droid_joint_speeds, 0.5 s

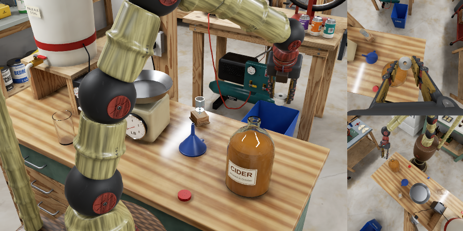R joints 25 15 5 100 28 40 122, 665 -209 374, 46 11 -88, 23 -97 0, 40. Torso joints 335. Base. Camera -379 -494 974, 70 46 -55, 54 -84 -2

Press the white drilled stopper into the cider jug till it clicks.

[-0.06, -0.45, 0.12, 0.56, -0.02, -0.31, 0.21, 0.77, 0.000, 0.000, 0.000, 0.000]
